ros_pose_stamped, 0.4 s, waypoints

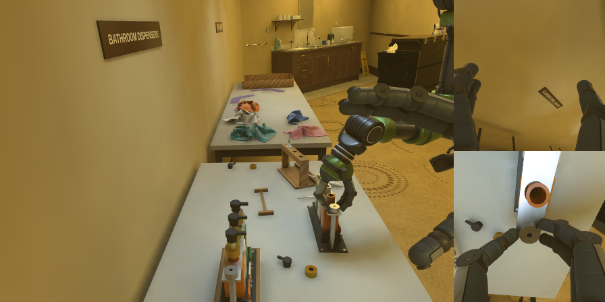R 425 -37 153, -1 0 -100, -97 -25 1, 25, tips 0 -22 145, 12 20 146, -12 20 146. L 512 495 521, 96 28 -8, -25 64 -73, 126, tips 0 75 145, 12 -74 147, -12 -74 147. Base. Camera 626 767 653, 11 -92 -37, -99 -10 -7
right_pose: {position: {x: 0.4253, y: -0.0373, z: 0.1526}, orientation: {x: 0.789, y: -0.614, z: -0.002, w: 0.005}}
right_gripper: {position: 0.0246}
right_thumb: {thumb_x: 0.0000, thumb_y: -0.0219, thumb_z: 0.1446}
right_index: {index_x: 0.0115, index_y: 0.0198, index_z: 0.1458}
right_middle: {middle_x: -0.0115, middle_y: 0.0198, middle_z: 0.1463}
left_pose: {position: {x: 0.5116, y: 0.4952, z: 0.5212}, orientation: {x: -0.385, y: 0.627, z: -0.177, w: 0.654}}
left_gripper: {position: 0.1261}
left_thumb: {thumb_x: 0.0000, thumb_y: 0.0752, thumb_z: 0.1454}
left_index: {index_x: 0.0115, index_y: -0.0741, index_z: 0.1465}
left_middle: {middle_x: -0.0115, middle_y: -0.0741, middle_z: 0.1465}
base: {forward: 0.0000, left: 0.0000, turn_left: 0.000}

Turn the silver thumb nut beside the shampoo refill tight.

right_pose: {position: {x: 0.4257, y: -0.0381, z: 0.1528}, orientation: {x: 0.563, y: -0.826, z: -0.002, w: 0.002}}
right_gripper: {position: 0.0012}
right_thumb: {thumb_x: 0.0000, thumb_y: 0.0116, thumb_z: 0.1270}
right_index: {index_x: 0.0115, index_y: -0.0060, index_z: 0.1350}
right_middle: {middle_x: -0.0115, middle_y: -0.0081, middle_z: 0.1341}
left_pose: {position: {x: 0.5119, y: 0.4955, z: 0.5210}, orientation: {x: -0.385, y: 0.628, z: -0.176, w: 0.653}}
base: {forward: 0.0000, left: 0.0001, turn_left: 0.000}
